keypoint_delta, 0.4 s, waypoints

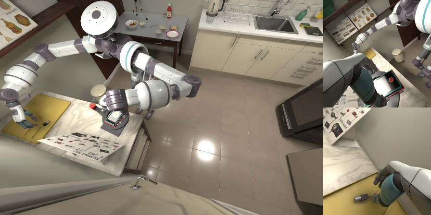R -1055 852 363, -4 100 -4, 26 -3 -97, 27, tips 21 34 153, 33 82 154, 9 82 154. L -301 618 344, -5 100 3, 90 6 -43, 89, tips 22 -3 154, 29 -113 155, 6 -113 155. Base. Camera 1826, -2 87 50, 100 3 0

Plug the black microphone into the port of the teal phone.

R494503492491500493523502520t500500500m500500500 L501500500496500501504500497t500500500i500500500m500500500 B500500500
